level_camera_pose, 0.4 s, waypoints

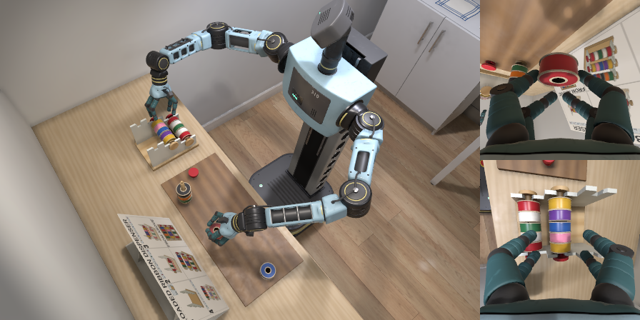R -277 1147 912, -1 92 -40, -78 -26 -57, 66, tips 19 -41 131, 19 41 131, -19 41 131, -19 -41 131. L -49 1179 423, -63 77 12, -20 0 -98, 50, tips 19 31 131, 19 -36 131, -19 -12 127, -19 12 127. Base. Camera 1333, 3 86 52, 100 -4 0
R431787478499592460422474443066t500500500i500500500m500500500r500500500 L488795356437577512480500402050t500500500i500500500m500500500r500500500 B500500500

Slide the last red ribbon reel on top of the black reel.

Rm500501500r500499500 L474787375439577518471500404036t500492499i500514497m500493502r500507502
